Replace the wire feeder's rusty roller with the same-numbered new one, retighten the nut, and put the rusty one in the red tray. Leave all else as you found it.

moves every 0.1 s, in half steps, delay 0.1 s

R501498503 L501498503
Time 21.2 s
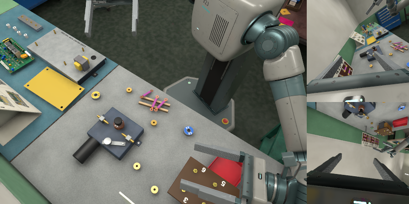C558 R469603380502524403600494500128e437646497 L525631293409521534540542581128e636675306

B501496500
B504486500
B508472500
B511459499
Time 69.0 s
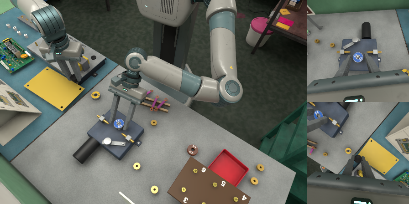C558 R425663385500600500400500509027e378610454 L469682343473582450412500547052e567651364

L501484502
L503468501
L507450500
R507498495500498500500 L524444496499498498510
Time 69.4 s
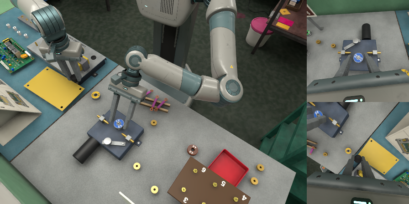C558 R425663385500600500400500509027e378610454 L470676342473582450411500547055e567649364

R518500487500496500500 L547450487499494498500
R537502469500492500500 L574466480500490500500
R560504449498486501500 L597478472498488501500
R580506433498482501500 L614488468498488501500
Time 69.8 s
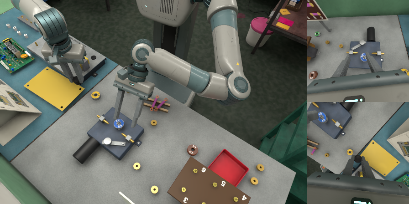C558 R430664380500600501400500505027e383610448 L481670339476582448409500542062e576645363

R592508422498480501500 L619492464498486501500
R595510420500480500500 L620496466500486500500
R594510418499480498500 L617498468500486500500
R592510419497480499500 L616504468499486498500
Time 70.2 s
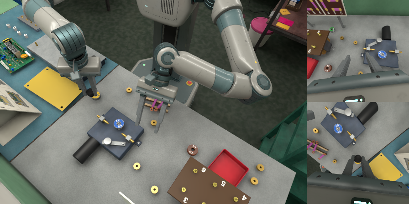C558 R447666365500600501400500492027e399610434 L502669333480582446406500535062e595644366

R592508419497480499500 L614510467499486498500e602492531
R591510420498480501500 L614518467499486498500e603490536
R587510425498480501500 L613524466498486501500
R572514438497480499500 L609528468498486501500
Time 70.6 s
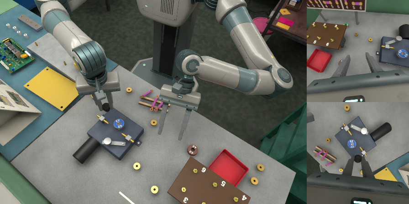C558 R463668350500600502402500480027e419610422 L523673326484581444404500527062e614643372

R548518457497480499500 L603526470498486501500
R526520477497482499500 L588520476499488498500
R509518492497488499500 L565514484499492498500
R502510499497492499500 L539508490
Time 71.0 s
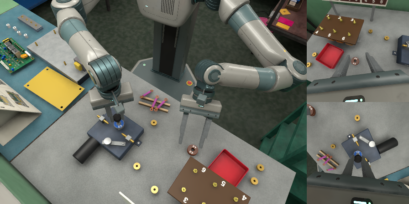C558 R470671344500600500405500469027e429612419 L539677321488581442402500519062e627641379

R498504501 L518502497500498500500
hold
hold
hold
hold
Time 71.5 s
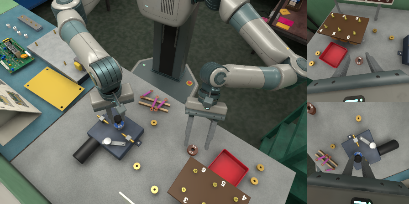C558 R470672344500600500405500467027e428612419 L542678321489581442402500518062e629641381

hold
R498496504 L497498502
hold
L498496504
L498496504
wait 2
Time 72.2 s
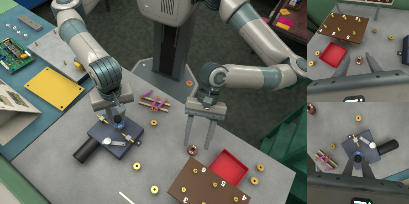C558 R470672344500600500405500467027e428612419 L541678321489581442402500519062e629641381

R501500504
R501502504
R499508503
R499512503
R499516503
